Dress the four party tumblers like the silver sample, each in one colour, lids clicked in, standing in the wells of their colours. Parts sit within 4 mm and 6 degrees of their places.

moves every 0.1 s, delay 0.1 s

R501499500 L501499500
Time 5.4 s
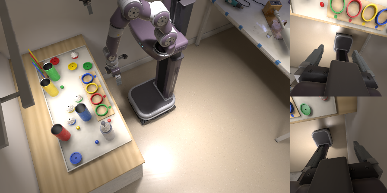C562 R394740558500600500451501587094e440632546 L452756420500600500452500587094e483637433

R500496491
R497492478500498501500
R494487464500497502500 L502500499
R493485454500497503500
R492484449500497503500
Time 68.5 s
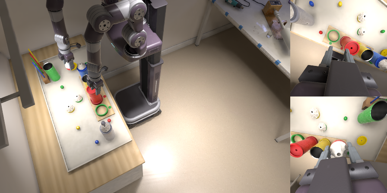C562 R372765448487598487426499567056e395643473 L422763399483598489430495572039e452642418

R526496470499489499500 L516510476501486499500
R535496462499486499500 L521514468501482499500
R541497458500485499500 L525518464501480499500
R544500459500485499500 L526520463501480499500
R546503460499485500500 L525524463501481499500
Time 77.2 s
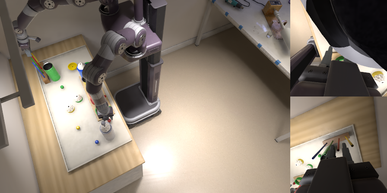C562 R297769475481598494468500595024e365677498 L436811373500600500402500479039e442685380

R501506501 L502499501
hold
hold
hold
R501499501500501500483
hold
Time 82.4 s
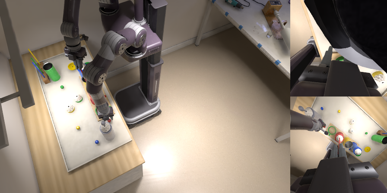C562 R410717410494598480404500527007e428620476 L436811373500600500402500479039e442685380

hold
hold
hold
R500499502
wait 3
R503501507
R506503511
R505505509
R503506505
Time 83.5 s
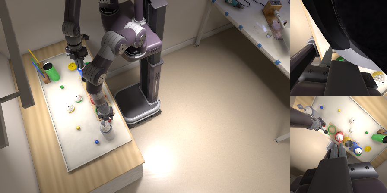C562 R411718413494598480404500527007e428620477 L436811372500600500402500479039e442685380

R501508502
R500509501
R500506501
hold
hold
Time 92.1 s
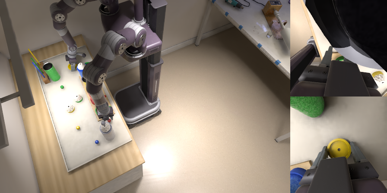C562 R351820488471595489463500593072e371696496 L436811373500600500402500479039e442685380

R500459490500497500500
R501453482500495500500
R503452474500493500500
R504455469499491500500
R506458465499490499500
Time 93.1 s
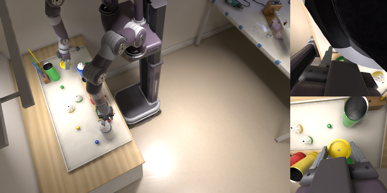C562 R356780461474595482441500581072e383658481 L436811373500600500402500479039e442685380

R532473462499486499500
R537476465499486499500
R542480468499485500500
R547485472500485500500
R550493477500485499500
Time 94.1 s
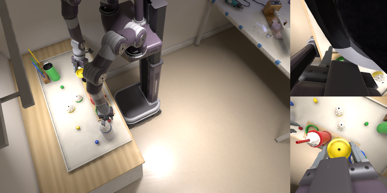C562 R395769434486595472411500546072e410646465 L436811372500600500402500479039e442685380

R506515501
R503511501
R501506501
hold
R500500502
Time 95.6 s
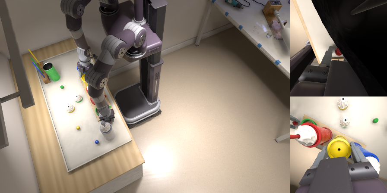C562 R399782434486595472410500543072e410659460 L437820372500600501402500479039e442693380

R501510503 L500501501
R501511503
R501510503
R501505503
R501499502
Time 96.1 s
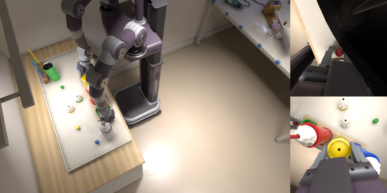C562 R399782434486595471410500543072e410659460 L437821373500600500402500479039e442695380

R501494502
R501490502
R501491502
R501495502
Re496498496
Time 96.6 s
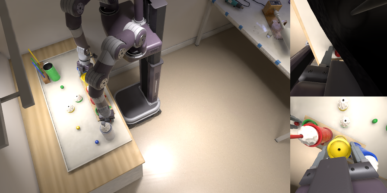C562 R399780434486595472410500543072e411657460 L436821372500600500402500479039e442695380

hold
hold
hold
hold
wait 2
L500499502
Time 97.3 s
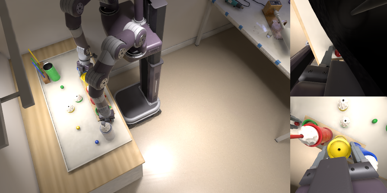C562 R399780434486595472410500543072e410657460 L436821372500600500402500479039e442695380

hold
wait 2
R500504502 L501498502
R500508502500500500513 L501498502500500500480
R500507502
hold
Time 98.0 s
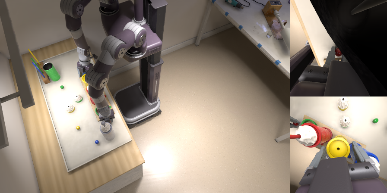C562 R399782434486595472410500543085e410658459 L436821373500600500402500479023e442695380

hold
R501497501 L501497502499500500493
R500486501 L500484502499500500504
R498474502 L499469503500501500500
R492469505500502500500 L497455507500503500500
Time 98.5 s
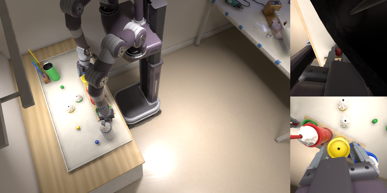C562 R399779434486595472410500543085e410657460 L436817372500600500402500479023e442692381

R484471508501505499500 L495448511500504500500
R471474512502509499500 L492446515500506500500
R459477516502512499500 L490447519501509500500
R453484519503514498500 L487450522501511499500
R453489519503514498500 L487454523501511499500
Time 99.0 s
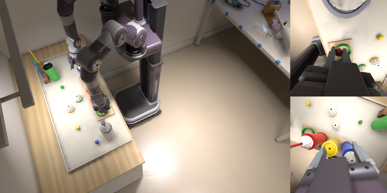C562 R385765439484596476417500555085e405644469 L432791379499600499400499491023e439667386

R469494513502509499500 L492471516501507499500
R488498506 L498489508501503500500
R498499502500501501500
L502499500
hold
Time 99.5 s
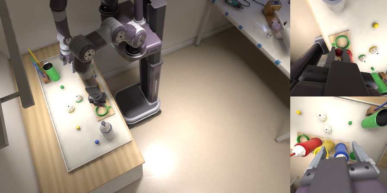C562 R374763443483597480423500564085e399643474 L429781384500600500400500499023e435655390

R500500501
hold
hold
R493499504500502500509 L498493506499502500500
R474499511501507499500 L491476515499508500500
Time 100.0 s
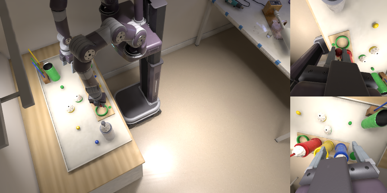C562 R374764443483597480423500564085e399643474 L429781384500600500400500499023e435655390

R457500518502511498500 L484461525500513500500
R448501522502513498500e485505509 L480457531501516500500e494461533
R447504523502513498500e473515516 L480459534501517499500e496464534
R448506522501512498500 L479460534501517499500
R450509520501511498500 L478458536500520498500
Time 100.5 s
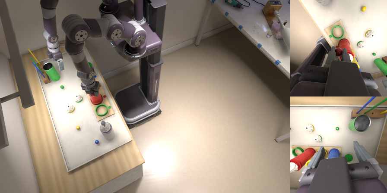C562 R351765452484598486438500578094e388647480 L420764396498600501402498521023e431639401

R451511520502510498500 L478462535499520498500
R454515519502509498500 L481474530501516499500
R457520516502508499500 L486484522501512500500
R465522513501507500500 L491493513501507500500
R478519508501504500500 L496499506501503500500
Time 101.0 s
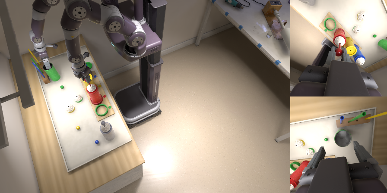C562 R327773460486599492451501587094e375661487 L410749411500600500413500549023e433626419

R490515504 L499500503
R498513501500501501500 L501501502500501501500
R501509501 L502502501
R501504501 L501505501
L501506500
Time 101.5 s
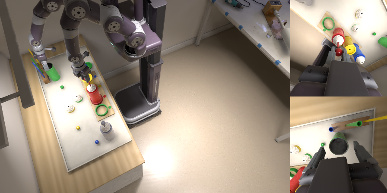C562 R322781462486599492454500589094e371672488 L409750412500600500414500551023e432627421

L501504500
R501499500 L501501500
hold
hold
hold
hold
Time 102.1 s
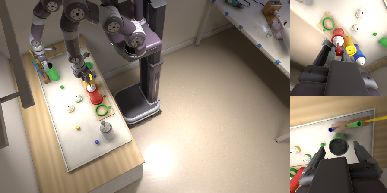C562 R322781462486599492454500589094e371672488 L409751412500600500414500551023e431628420

hold
L501500500
L501500499
L501500499
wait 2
R501506501 L503504502
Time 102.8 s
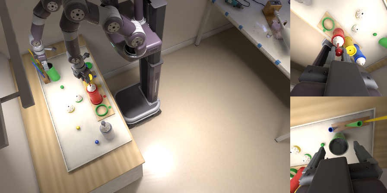C562 R322781462486599492454500589094e371672488 L409752412500600500414500551023e430628420

R501514501 L504508503
R501522501 L504510504
R501525500 L504510504
R501523500 L503509503
R502517500 L502508501
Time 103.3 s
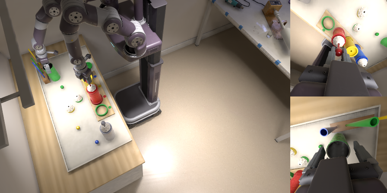C562 R322791462486599493454500589094e370680488 L410756413500600500414500551023e428631419

R502512501 L501507501
R502508501 L502508500
R500503500 L502511500
R500501499 L502514500
hold
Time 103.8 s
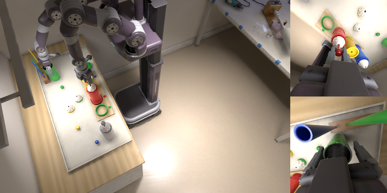C562 R322796462486599492454500589094e370686488 L410760413500600500414500551024e426634419

hold
L502506501
hold
L502506500
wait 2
R500499499
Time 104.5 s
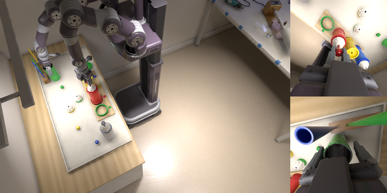C562 R322796462486599492454500589094e370686488 L410760413499600500414499551023e425635419

hold
R501499499
hold
hold
L502504500497500500500
L502502500495500502500
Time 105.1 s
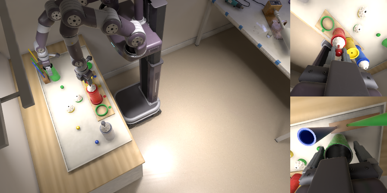C562 R322796462486599492454500589094e370686488 L410760413499600499414500551023e425635419

L501501501494500504500
L501500501492500505500
L502498501491500506500
L504500501490500506500
L504503500490500506500
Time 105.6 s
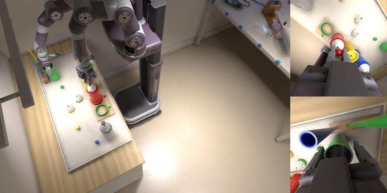C562 R322796462486599492454500589094e370686488 L409760413491599486414500551023e436638427

L502504499493500504500e516512511
L502504500497500501500
hold
hold
hold
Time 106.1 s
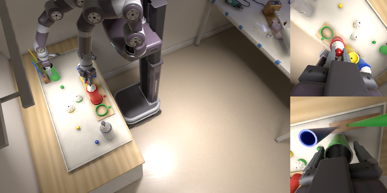C562 R322796462486599492454500589094e370686488 L409761413487597477414500551023e444642432

hold
R501498500500500500460 L503502500500500500511
R501499500500500500460
R501499500500500500460
R501499500500500500490
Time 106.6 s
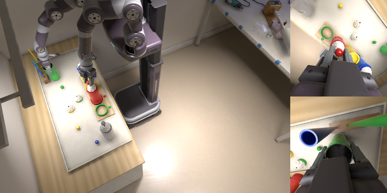C562 R322796462486599493454500589073e370686488 L409762413487597477414500551034e444642432

R501493500500500500490 L502494500
R501479500500500500490 L502481500
R501466499 L503469498500499500500
R504460495500498500500 L508465492500498500500
R509460487500496500500 L513466483501495499500
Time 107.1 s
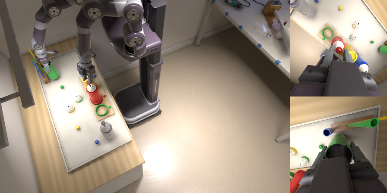C562 R322787461486599493454500589072e371679488 L410753412487597477414500550034e445636432

R515460475500494500500 L520469472501493499500
R520461466500492500500 L525473462501491499500
R525464461500490500500 L529478457501489499500
R528467460500489500500 L530483456501488498540
R530470459500489500500 L531486455501488498540
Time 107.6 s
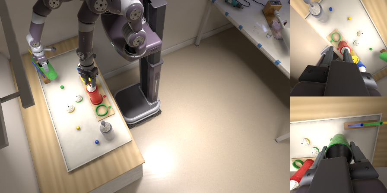C562 R331768446487599491442500582072e378662481 L421739395491597478407500537034e453622424

R531471459500489500500 L531489455501489499540
R534473460500489499500 L531492454501489500520
R536475461500489499500 L531495454501490499500
R538477462499488500500 L531498454501491499500
R539478464499488500500 L530501454500492500500
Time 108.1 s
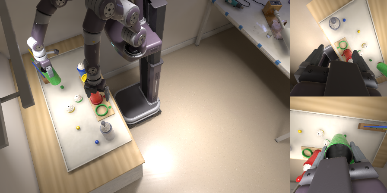C562 R348754426489599489428500569072e389653472 L437735371496598480402500519094e459617410

R542479466500488500500 L530504454500493500500
R544480467500488500500 L529507456500494500500
R545482468500488500500 L526512462500495500500
R547484470500488499500 L520515471
R549486473499488499500 L512515483499498499500
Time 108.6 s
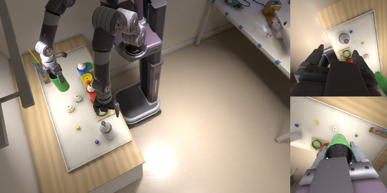C562 R371744408491599487415499552072e403646465 L451740349498598482400499509094e465622394

R550487475499488500500 L507513492
R552490477500488500500 L503511498
R554494479500487499500 L501508501
R554498481499487499500 L500504501
R554503483499488500500 L501501501500500501500
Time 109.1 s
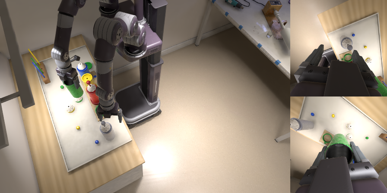C562 R397740396495599485405500532072e417644459 L453746346499598481400500507094e465628387

R554510486500489500500
R548517489500490500500 L501499502500500500500
R536523494500492499500
R522530497500494499500
R511541499
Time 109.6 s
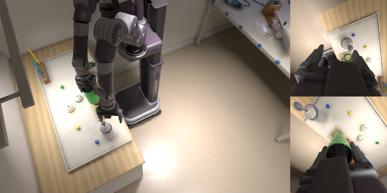C562 R421749389498599485401500515072e429648454 L454747345498598481400500508094e465628387

R505549501
R502553502499500500500 L500499502
R501552502
R500544502
R500533502
